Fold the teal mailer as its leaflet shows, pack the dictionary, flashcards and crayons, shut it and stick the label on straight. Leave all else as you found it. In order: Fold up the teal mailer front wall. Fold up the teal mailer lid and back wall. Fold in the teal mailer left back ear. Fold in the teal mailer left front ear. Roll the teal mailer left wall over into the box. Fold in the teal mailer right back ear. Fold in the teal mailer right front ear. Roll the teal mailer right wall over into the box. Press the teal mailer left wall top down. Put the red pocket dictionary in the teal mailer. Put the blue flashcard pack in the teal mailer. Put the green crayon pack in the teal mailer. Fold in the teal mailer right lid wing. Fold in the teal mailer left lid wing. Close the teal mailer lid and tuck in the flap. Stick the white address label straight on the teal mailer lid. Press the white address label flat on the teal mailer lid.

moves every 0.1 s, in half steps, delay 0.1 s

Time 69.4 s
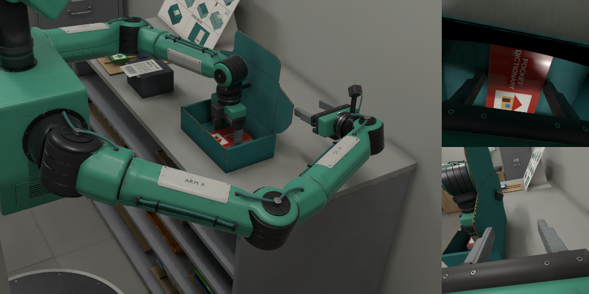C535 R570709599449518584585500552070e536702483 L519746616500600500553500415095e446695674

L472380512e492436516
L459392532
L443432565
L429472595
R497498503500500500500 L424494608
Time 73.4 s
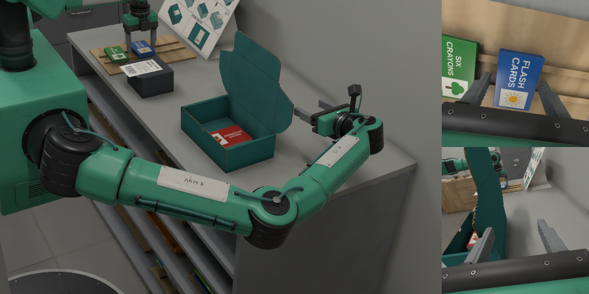C535 R570709599449518584585500552070e536702483 L446744746500600500587500549069e363690704

L499496498500500500460
L499496498500500500490
L499494498500500500490
L499486498500500500490
L499476498
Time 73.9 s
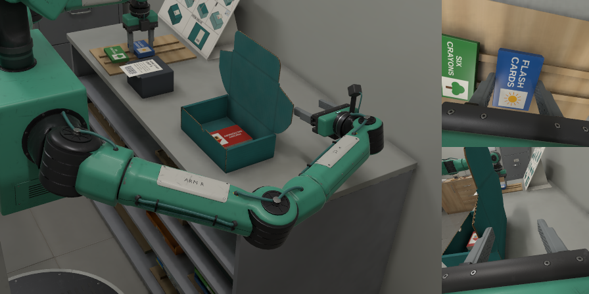C535 R570709599449518584585500552070e536702483 L446743746499600500587501549061e363690704

L499460498e504488500
L498446496e507484501
L498438496e510484502
L499444498e510484502
L499464498e512494502
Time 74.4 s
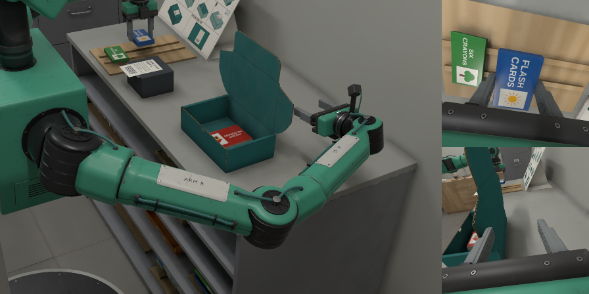C535 R570709599449518584585500552070e536702483 L446731746500600500587500549061e363686704

L499484498e509500501
Le507496501
hold
hold
L523490447499526498500
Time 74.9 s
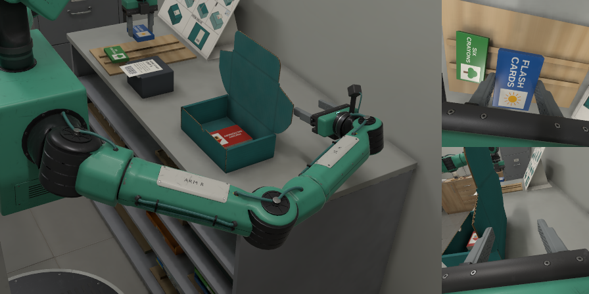C535 R570709599449518584585500552070e536702483 L446729746499600500587501549061e364685704

L546488398499552498500
L554486375502562499500
L555486377500562500500
L555486377498562501500
L555486377498562501500e549500503
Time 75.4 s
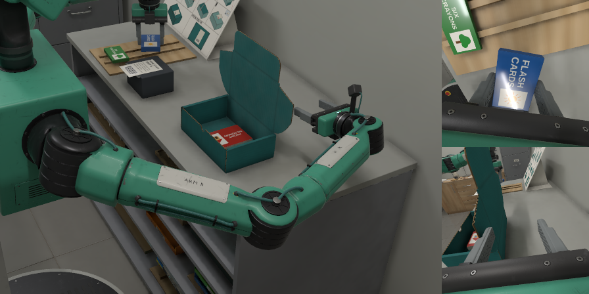C535 R570709599449518584585500552070e536702483 L459726716500600500600500498061e368686704

L555486377500562500500e557498502
L553486378500560500500e565496501
L553488378500562500500
L554486380500562500500
L554486380500560500500
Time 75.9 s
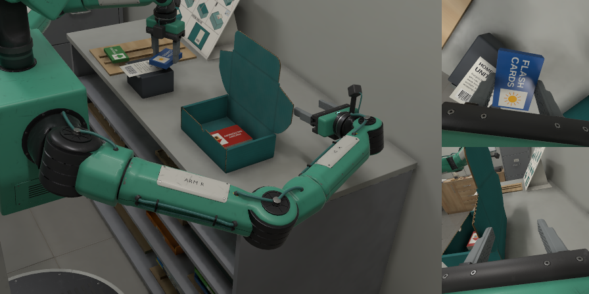C535 R570709599449518584585500552070e536702483 L474723684500600500582500443061e385686704

L554488380500558500500
L559490382499550498500e600494480
Re500502506 L562490385499538498500
L566492388500522500500e610500463
L568494389e611504456
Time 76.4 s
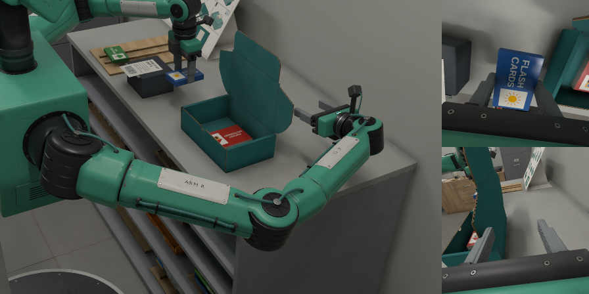C535 R570709599449518584585500552070e536701483 L491721652500600501553501415061e412684698

L569500391e608506448
L572496392e607496440
L572498392e602498433
L572508396499500498500e593504431
L566538420e575518436
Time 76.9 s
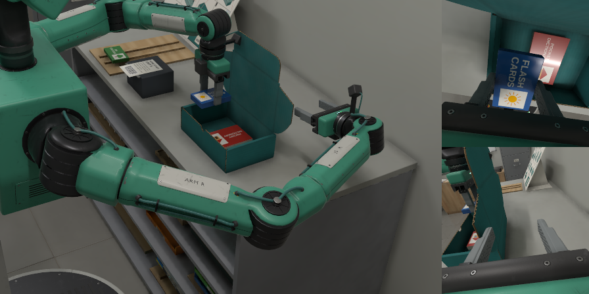C535 R570709599449518584585500552070e536702483 L511722623499600500553501415061e440684681

L559570449e553532450
L534586477e525544472
L509580496e503544492
L497558503e497530499
L495536504
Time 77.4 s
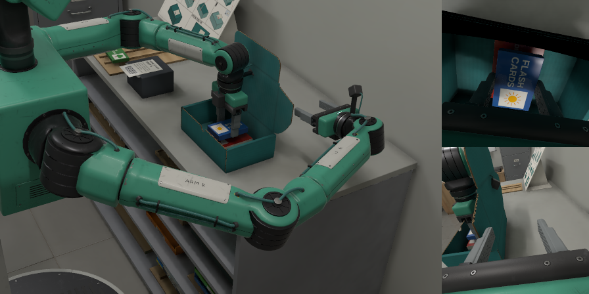C535 R570709599449518584585500552070e536702483 L519741616500600500553500415061e447693674

L496516502
L498506501500500500515
hold
hold
hold
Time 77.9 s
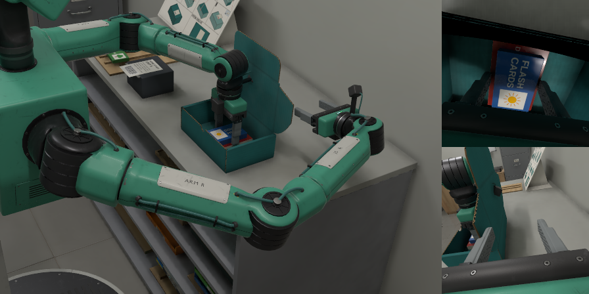C535 R570709599449518584585500552070e536702483 L519744616500600500553500415076e447694674

L496488500
L490444498
L483400501
L464394524
L446416553
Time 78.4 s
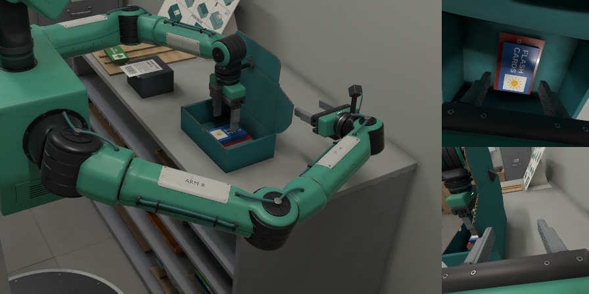C535 R570709599449517584585500552070e536702483 L515727618500600500553500415076e445687677

L434452582e431478559
L427482600e411496567
L423498606e403506564
L425502605e401506559
L424500603500496500500e395504550
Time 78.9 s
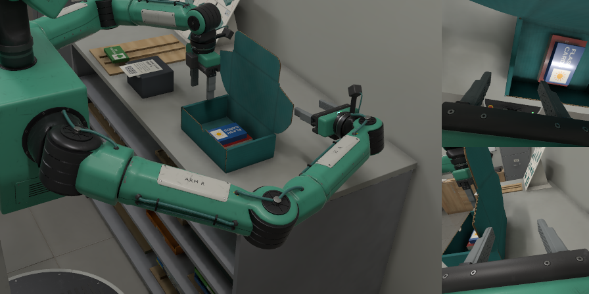C535 R570709599449518584585500552070e536702483 L497721643501600500553500415076e421684694

L423500601501488502500e397508543
L420498603501470502500e394500536
L418504599499454503500e393506530
L421500600500448500500e394498522
L420504599500446500500e398502515
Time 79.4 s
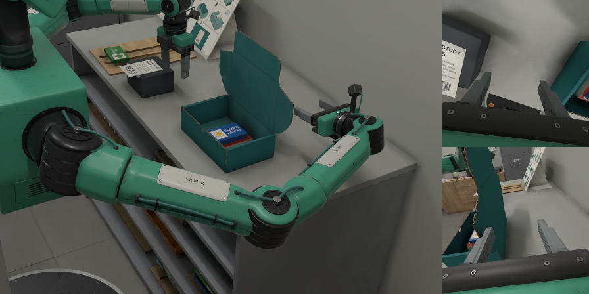C535 R570710599449518584585500552070e536702483 L476722671500600500576500435076e391685703

L422500598500446500500e397500508
L419502597501446502497e399500503
L420502599501446502500e406494498
L420502599501446502500
L420500599500446500500
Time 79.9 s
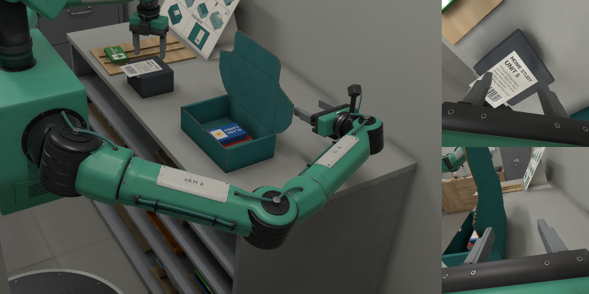C535 R570709599449518584585500552070e536702483 L454723698500600500598500481073e363684704

L421502596500446500500
L419502597501446502500
L420502599501446502500
L421502596500448500500
L425502590502450499500
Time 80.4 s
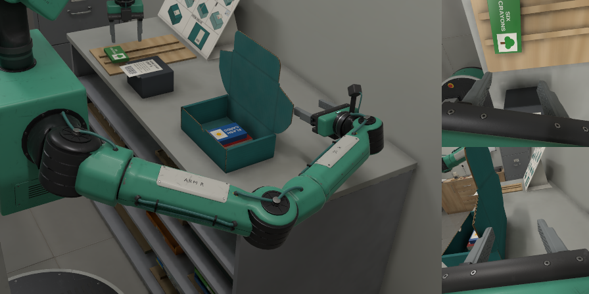C535 R570709599449518584585500552070e536702483 L433724725500600499595501531073e345684700

L453500554503468501500
L484498518
hold
hold
L494534507
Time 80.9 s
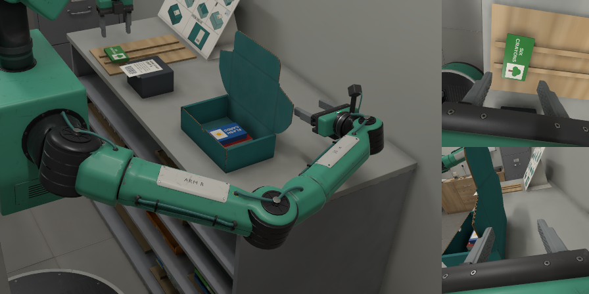C535 R570709599449518584585500552070e536702483 L427724732499600500590501544073e342684699

L488570518
L491578515
L497564503
L498546496
L498532496
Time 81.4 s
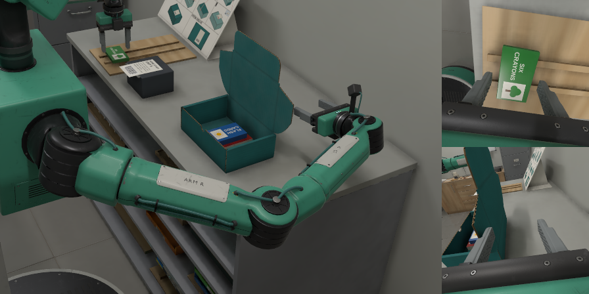C535 R570709599449518584585500552070e536702483 L426742735499600500590501544073e340686698

L501516497
L501504497500500500460
L499496498502500499460
L499496498502500499460
L499496498500500500490
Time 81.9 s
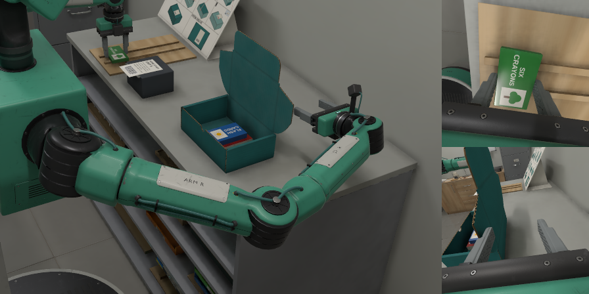C535 R570709599449518584585500552070e536702483 L426744735499600500590500544056e340686698

L499496498500500500490
L499488498500500500490
L499476498e501492502
L499458498
L498444496
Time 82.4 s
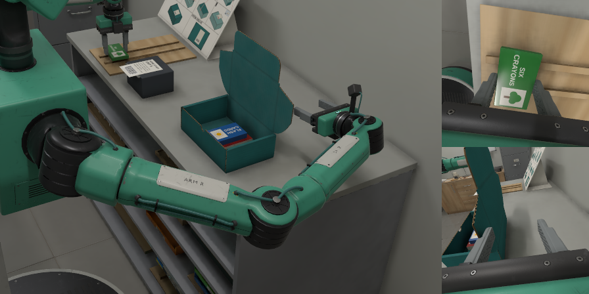C535 R570709599449518584585500552070e536702483 L426740735499600500590501544056e340685698

L500440496
L499444498
L499464498
hold
hold
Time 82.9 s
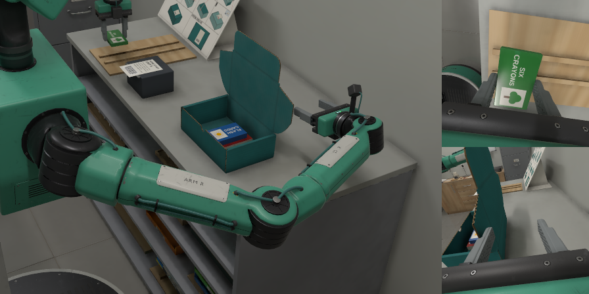C535 R570709599449518584585500552070e536702483 L426729735499600500590501544056e341684698

hold
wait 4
L532492456500524500500
L568488413500550500500
L584486395502560499500
L584486395499560498500e560502518
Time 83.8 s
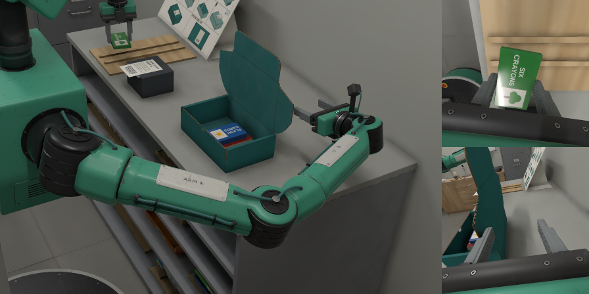C535 R570709599449518584585500552070e536702483 L435728723499600500598501522056e347685701

L580486395497560499500e572502517
L580484397500558500500e583502517
L582486396500558500500e589504515
L582486396500560500500e598504511
R499498498 L580486397499558498500e600506506
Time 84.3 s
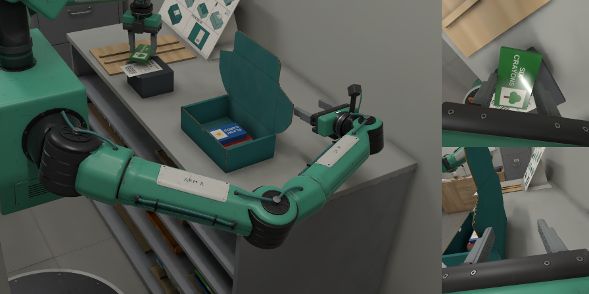C535 R570709599449518584585500552070e536702483 L457725696500600500594501467056e369685704

L580486397499558498500e608502500
L579488398500558500500e612502494
L580488397500558500500e615500489
Re500502506 L578490396499548498500e613498481
L577490394499538498500e614500472
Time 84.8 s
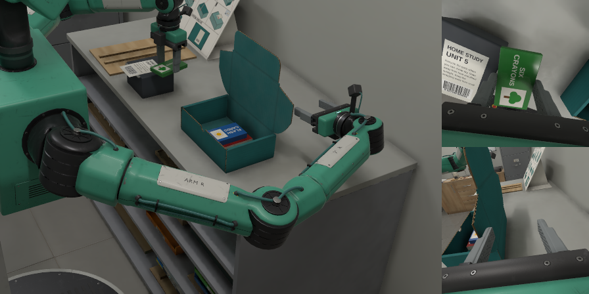C535 R570710599449518584585500552070e536703483 L479722668500600500563501423056e398685702

Re501492508 L573490394499520498500e613496466
L570498393500506500500e614502457
L572498392e612500451
L572496392e606494443
L570498393e603500435
